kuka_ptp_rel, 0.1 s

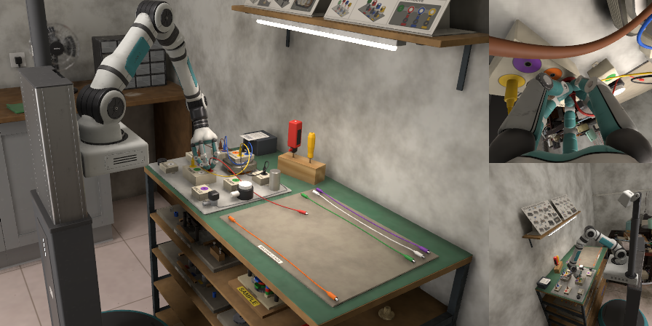R joints -26 41 112 -34 48 150, 482 95 75, -3 -47 -88, -11 -87 47, 5, tips 0 -7 139, 9 -2 145, 9 9 144, -8 9 145, -10 -2 144. Torso joints 750. Base. Camera -353 -1459 817, 50 78 -38, 85 -53 2

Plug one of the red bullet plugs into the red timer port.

PTP_REL {A1 -0.09, A2 -0.03, A3 -0.09, A4 0.10, A5 0.12, A6 -0.04}
GRIP(31.3)
